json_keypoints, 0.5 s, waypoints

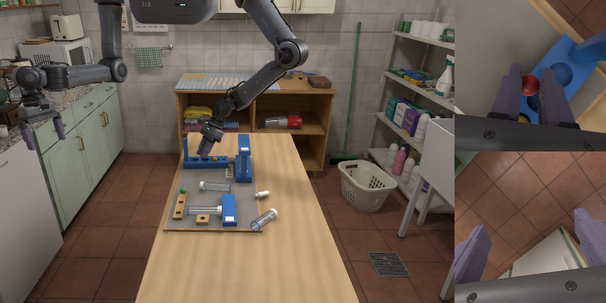R 474 -299 244, 8 12 -99, 94 -34 4, 94. L 153 141 82, 36 -35 -87, -70 -71 0, 23. Base. Camera 1289 480 687, -88 -18 -45, -20 98 0
{"right": {"points": [464.1, -313.9, 362.5, 420.6, -279.7, 241.7, 527.7, -318.5, 246.0]}, "left": {"points": [110.4, 183.1, 186.3, 138.5, 126.2, 82.2, 168.2, 156.6, 82.3]}, "base": [0.0, 0.0, 0.000]}

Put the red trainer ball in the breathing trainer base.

{"right": {"points": [464.5, -314.1, 362.8, 421.1, -280.0, 241.9, 528.2, -318.7, 246.3]}, "left": {"points": [82.6, 183.2, 184.2, 111.1, 127.2, 80.2, 138.6, 154.2, 80.3]}, "base": [-0.1, 0.2, 0.000]}
